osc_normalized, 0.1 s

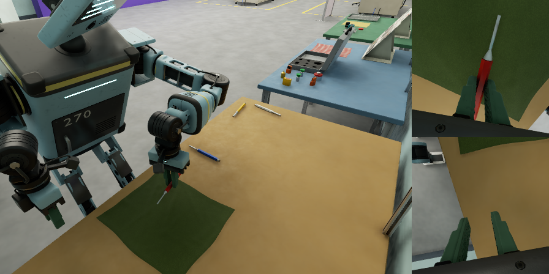R 378 -270 917, 1 0 -100, 100 10 1, 31. L 463 35 863, 0 0 -100, -95 -31 0, 13. Base. Camera 915 -318 1438, -54 61 -58, 76 65 -1

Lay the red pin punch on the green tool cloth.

[0.000, 0.000, 0.000, 0.000, 0.000, 0.000, 0.45, -0.037, -0.115, -0.003, -0.003, -0.004, -0.114, 1.00, 0.000, 0.000, 0.000]
